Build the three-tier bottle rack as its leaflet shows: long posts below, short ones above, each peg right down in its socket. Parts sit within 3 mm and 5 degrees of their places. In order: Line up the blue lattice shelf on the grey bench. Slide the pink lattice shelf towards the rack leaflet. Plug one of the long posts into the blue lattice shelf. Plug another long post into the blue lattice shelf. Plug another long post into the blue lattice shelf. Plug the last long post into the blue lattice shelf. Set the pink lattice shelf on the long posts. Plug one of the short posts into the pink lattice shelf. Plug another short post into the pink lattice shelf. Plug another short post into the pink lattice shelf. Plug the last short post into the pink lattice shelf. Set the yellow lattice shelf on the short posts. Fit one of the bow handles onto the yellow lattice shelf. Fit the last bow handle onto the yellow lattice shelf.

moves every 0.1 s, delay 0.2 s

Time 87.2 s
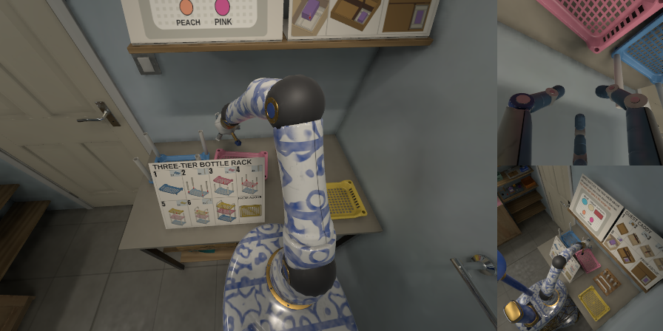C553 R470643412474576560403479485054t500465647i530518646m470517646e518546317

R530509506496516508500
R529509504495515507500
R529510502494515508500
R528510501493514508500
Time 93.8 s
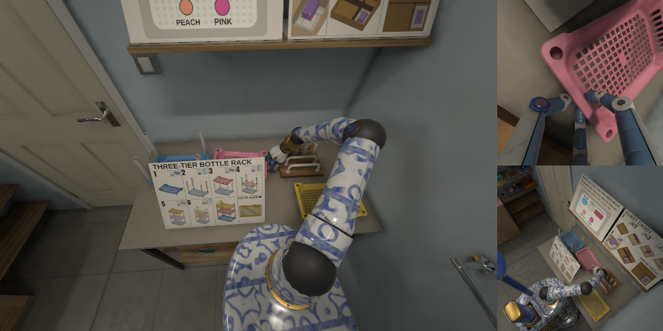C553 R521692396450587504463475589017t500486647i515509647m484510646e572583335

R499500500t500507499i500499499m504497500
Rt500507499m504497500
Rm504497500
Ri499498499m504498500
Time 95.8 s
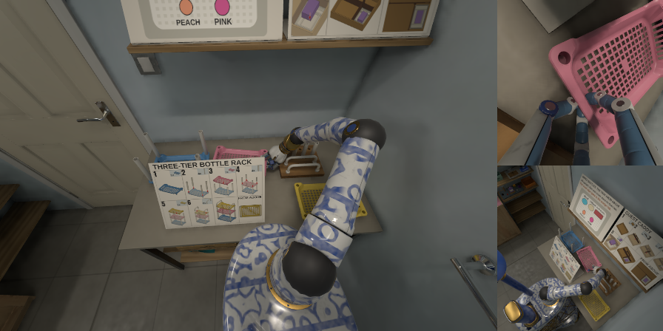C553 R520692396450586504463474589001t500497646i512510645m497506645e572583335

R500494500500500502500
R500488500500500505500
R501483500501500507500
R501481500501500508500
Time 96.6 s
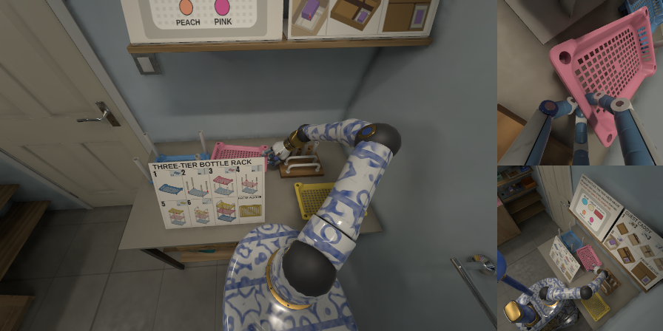C553 R520682396439579506467468589000t500497646i511509645m496505645e579583331

R500492500
hold
hold
hold
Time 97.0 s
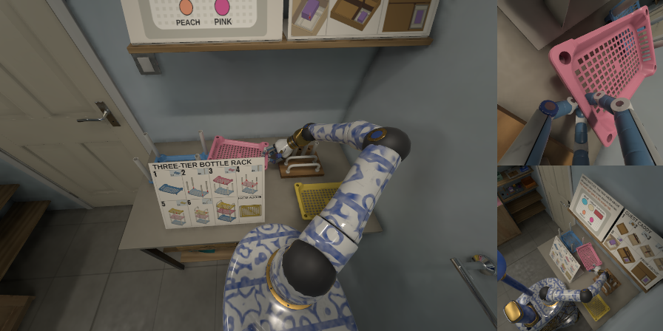C553 R520677396433574507470465589000t500497646i511509645m496505645e583583328

R502490498
R505479496500500499500
R508467493500500498500
R508459492500499497500
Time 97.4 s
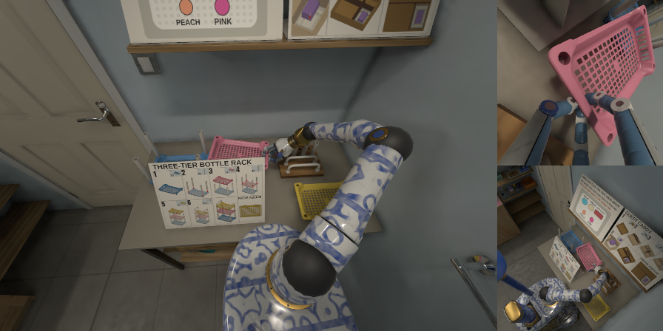C553 R521674396433574506470465589000t500497646i511509645m496505645e583582327

R504454495501499497500
R496451499500499498500
R486454504500499499500
R476458508500498500500
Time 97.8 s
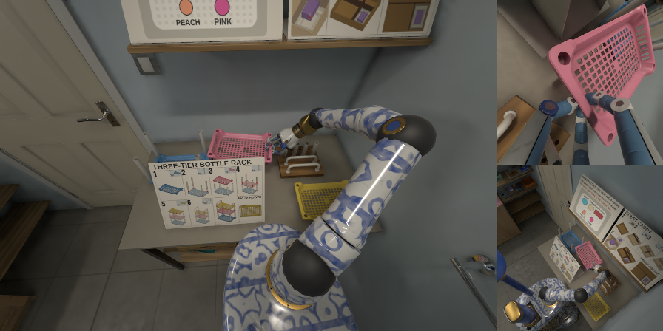C553 R524656394437577507468465588000t500497646i511509645m496505645e580568320

R468463507
R464467504500498501500
R460471498500497501500
R458475493500497501500
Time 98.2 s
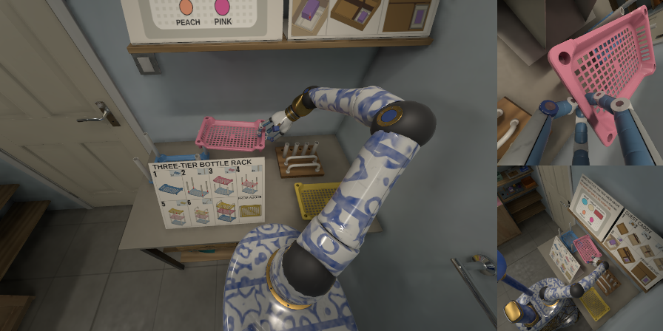C553 R512638396437578506465466587000t500497646i511509645m495505645e572559318

R456478490500498501500e484489499
R456480490500498501500e484492500
R455484492500496502500
R454491494500494502500
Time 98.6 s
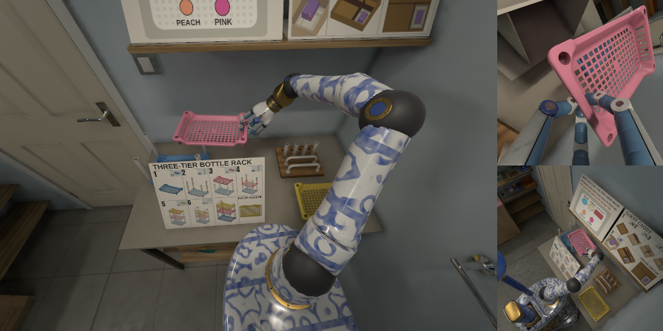C553 R493627393437577503462466586000t500497646i511509645m496505645e563554318

R454503499501495502500
R455514504501497502500
R455519507500497501500
R455520507500498501500
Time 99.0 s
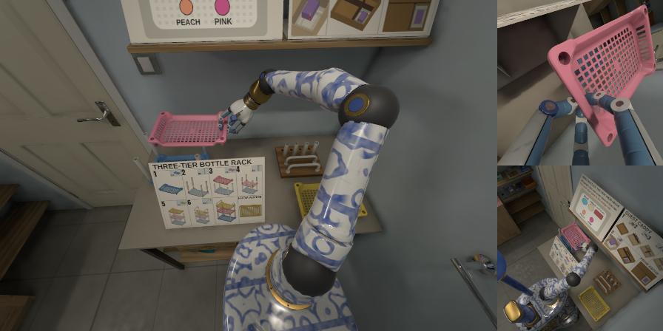C553 R473626391435576499457465583000t500497646i511509645m496505645e554554323

R456517505501499501500
R459515503501499501500
R463511501501499501500
R467508500
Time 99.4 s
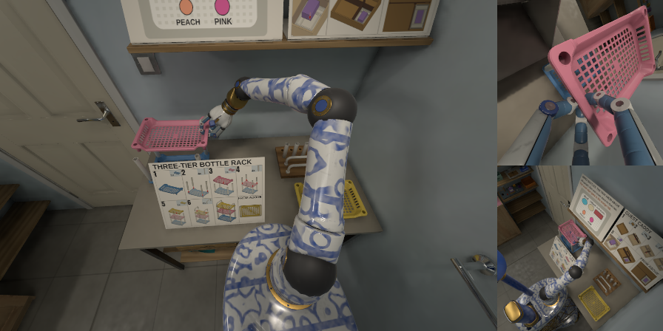C553 R453634394435576496454465582000t500497646i511509645m496505645e543561333

R468505498
R469504497
R473503497
R480502498
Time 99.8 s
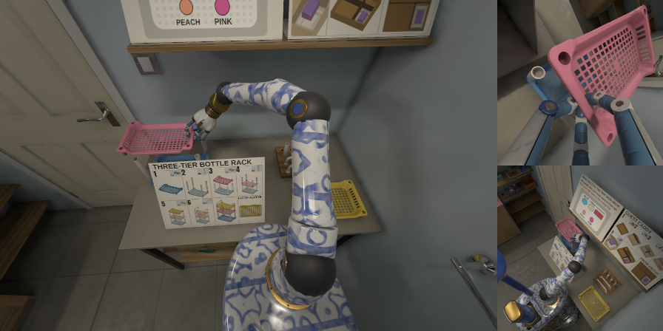C553 R438637393435576496453465581000t500497646i511509645m496505645e533566337

R489501499
R495499499
hold
R500499500
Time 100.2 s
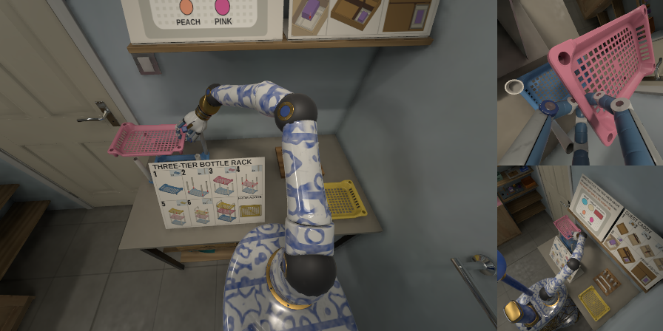C553 R430638392435576496453465581000t500497646i511509645m495505645e526567338

hold
hold
R507501500
R514502501500500500500
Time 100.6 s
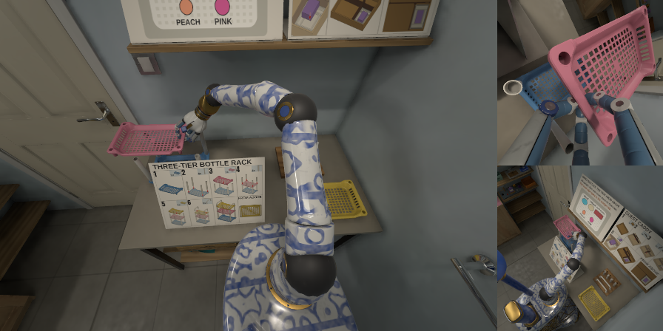C553 R430638392435576496454465581000t500497646i511509645m496505645e526567338

R518502502
R518502501500500499500
R518502501i476484481
R518503501501500499500
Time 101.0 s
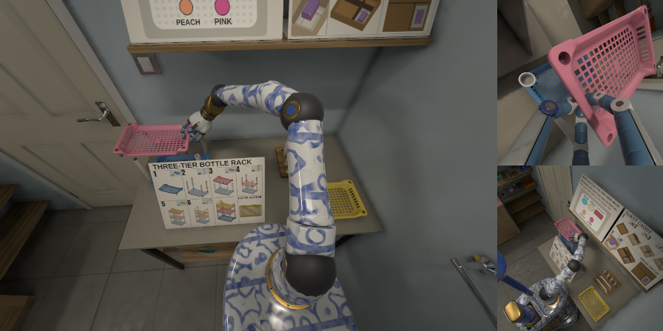C553 R436639393435576496454465581000t500497646i511509645m496505645e530567338

R517502502
R514501501500500499500
R508501501
R504501500
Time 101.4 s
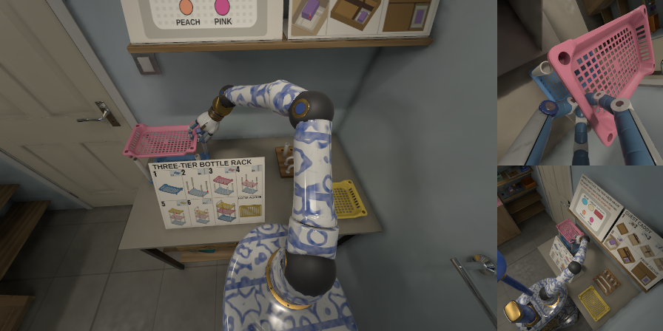C553 R443640393437577497453464581000t500497646i511509645m496505645e534565337

hold
hold
R500499500
hold
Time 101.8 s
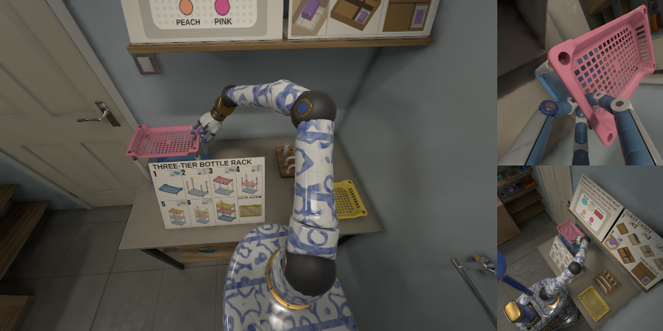C553 R445641393437578497453465581000t500497646i511509645m496505645e535565337

hold
R500501500500501501500
R500503500
R500504500
R500505500
R500505500
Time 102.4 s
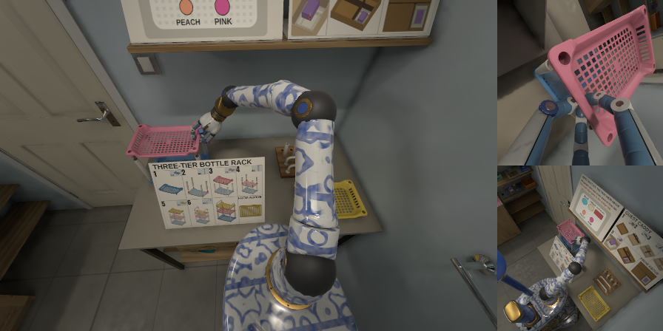C553 R445641393437578498454465581000t500497646i511509645m496505645e535565337

R500505500
R500505500
R500505500
R500505500
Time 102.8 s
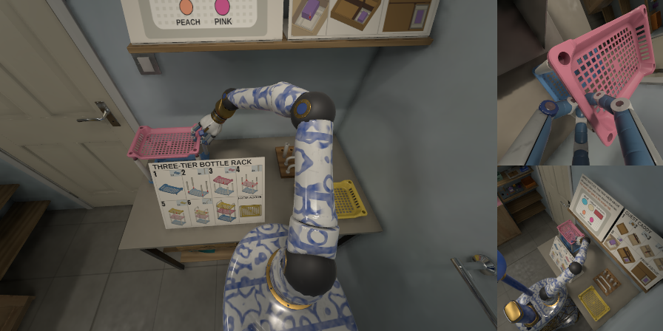C553 R445644394437578498454465581000t500497646i511509645m496505645e535566337

R500505500
R500505500
R500504500
R500504500
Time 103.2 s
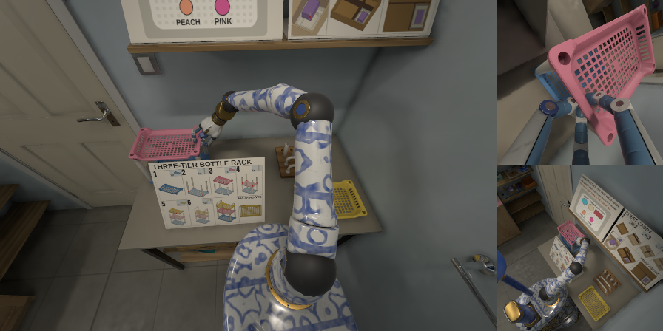C553 R445646394437578497454465581000t500497646i511509645m496505645e535567338

R500499500
R500499500
hold
hold
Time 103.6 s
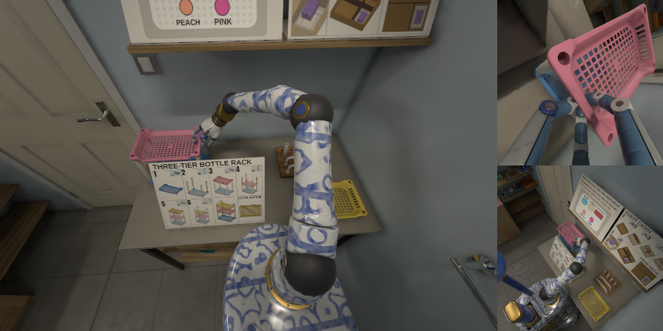C553 R445647394437578498454465581000t500497646i511508645m495505646e535567339

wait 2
R500499500500500500500t500517490i482489488m519487485
R501499500500500499500t500505497i494497497m506496496
R501499501500501498500t500499500i501500500m499500500
R500499501500501498500i501500500m499501500
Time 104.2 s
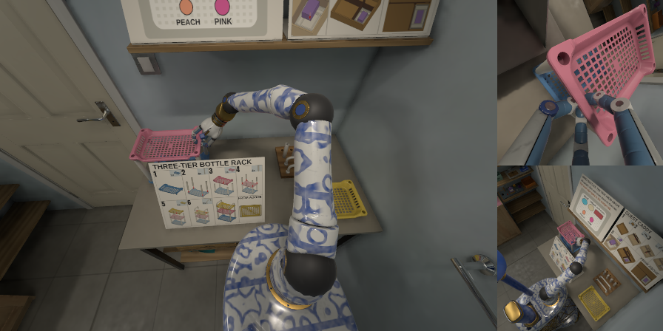C553 R445647394437578498454465581000t500497646i511509645m495505646e535567338

R500499501500500498500t500499500i502500500m499501500
R501499501499500497500t500498499i501501499m499500499
R501498501t500492500i505503500m494502500
R500498501500501498500t500484499i513507500m489505500
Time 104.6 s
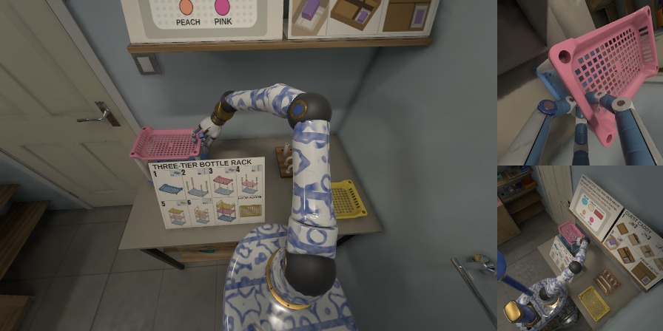C553 R445647394439579498453466582005t500494647i514509646m493507646e534567338

R501499501500501497500t500478499i517509501m485507501
R501499501499500497500t500478500i517509501m483509501
R501499501499500497500t500486501i512506501m486507501
R500499501t500494501i505502501
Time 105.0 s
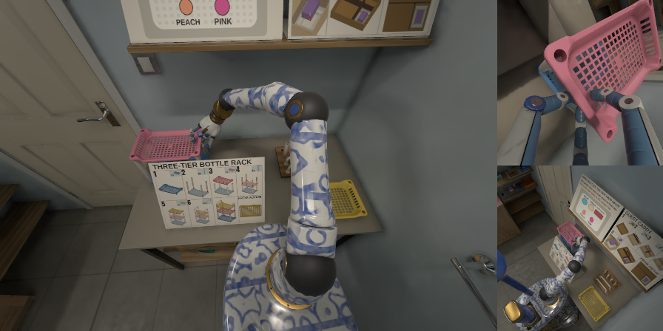C553 R445647395443582498453469582031t500478646i525515646m484511646e531566338

R500498501500501498500i501500500
R501499501500501497500i498498500
R501499501500500497500i497498500
R500498501500500497500i496498500
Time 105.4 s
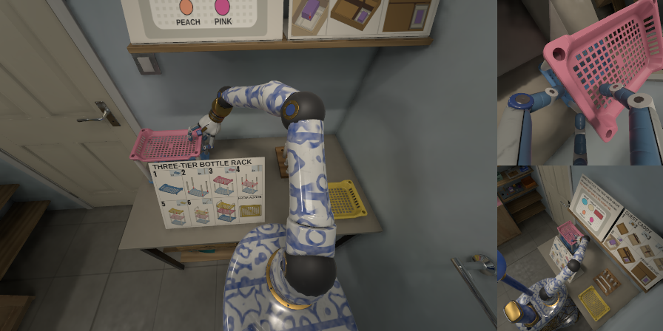C553 R445646395445584497452471583058t500465647i535520647m470517647e529566337

R500498502499500497500i497498500
R501499501499500498500
R500500501500501499500
R500499500
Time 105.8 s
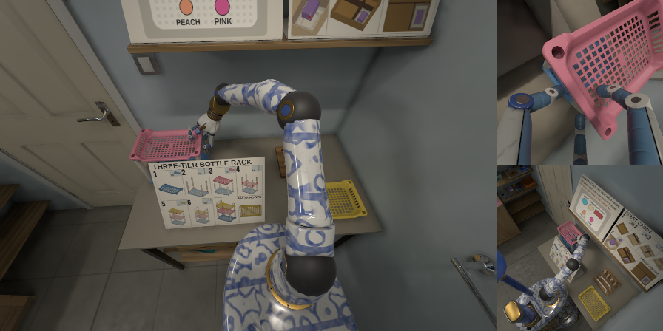C553 R446646396449586497451474583055t500464647i532518647m470518647e527565337

hold
hold
R500490500
R501481500
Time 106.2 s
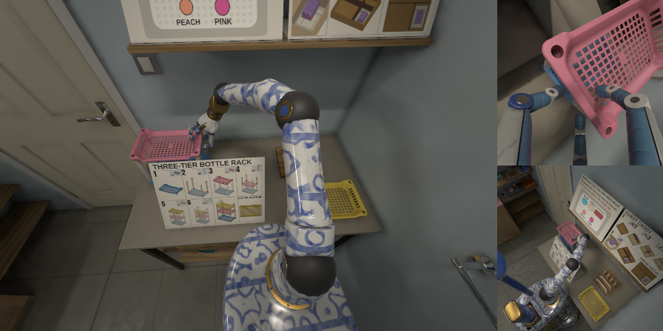C553 R446646396450587497451475584054t500464647i531517647m470518647e526565337

R504475499
R508474500t500503500i497499500m503498500
R516480501504504499500t500505500i496498500m505497500
R523487502508509497500t500505500i496498500m505497500
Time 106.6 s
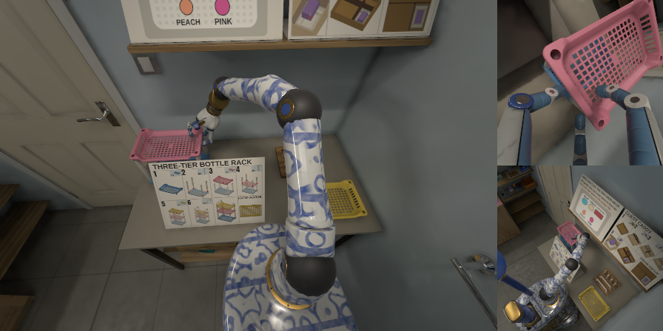C553 R447639396450586497451474584054t500464647i531517647m470518647e527562335

R524494502509512497500t500505500i496497500m505497500
R522500502510513497500t500501500i499499500m502499499
R522503502511513496500t500507498i491495497m509495496
R522502502511514496500t500502500i498499500m501500500
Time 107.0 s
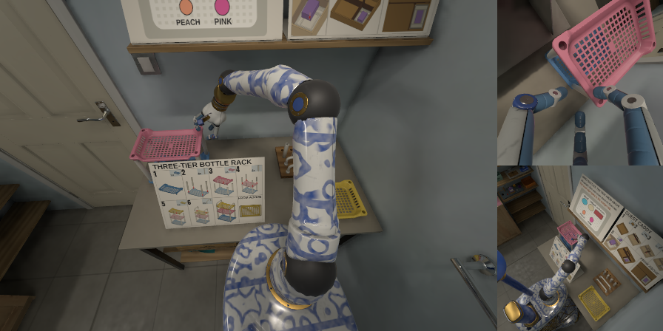C553 R455632397453587511460468586043t500470647i526515647m475514647e531553326

R523502502511514497500t500504499i495498499m505497499
R524502503510514497500t500498501i502501502m497502502
R526503503509515498500i501501501
R529504504508516499500i502501501
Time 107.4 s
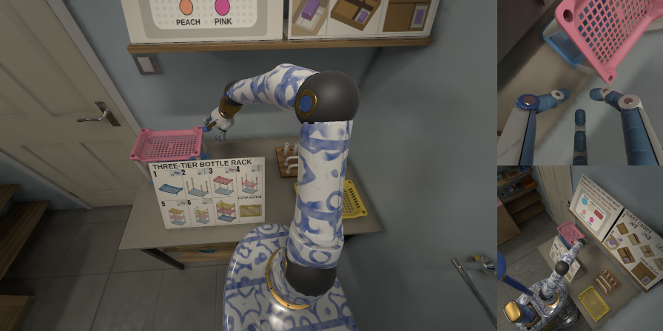C553 R465633399461585535476455586034t500474646i522513646m479512646e530544315

R531505505506517500500
R533506505504518501500m499500500
R535508505503518502500
R536508506502517503500
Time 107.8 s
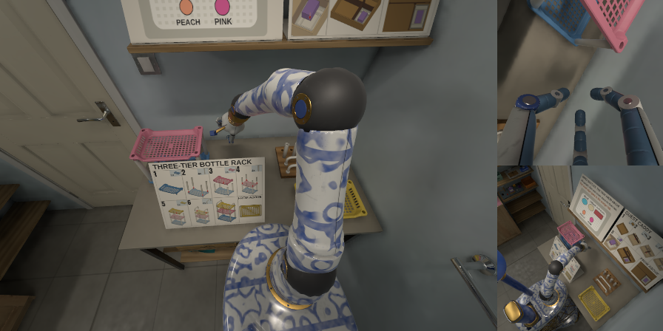C553 R478635401472581552496445583037t500473647i523513647m477513647e526539307

R537509506500517504500
R537510506498517505500
R536510506497517505500
R536510506496517504500
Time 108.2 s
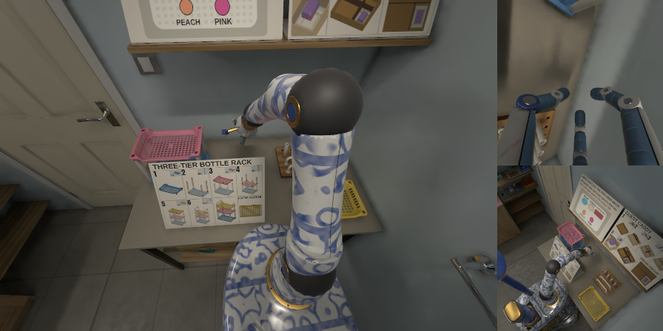C553 R494638404483578560521444580038t500473647i523513647m477513647e524538305

R535510506495517502500
R533509506493516501500
R529509506491515499500
R527509506490515498500
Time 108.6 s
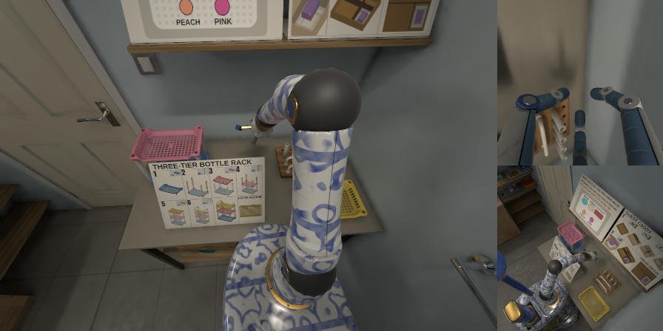C553 R510643407493581558544450575038t500473647i523513647m477513647e525540308

R524509506489514497500
R522508505489513496500
R519507505488512495500
R518507505487511495500
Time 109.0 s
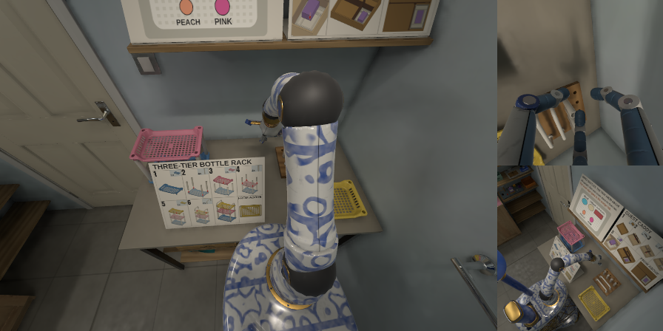C553 R523647409506589545560460570038t500473647i523513647m477513647e522544314

R518508505487511495500
R518508505487511495500
R518507505487511494500
R518508504487511495500
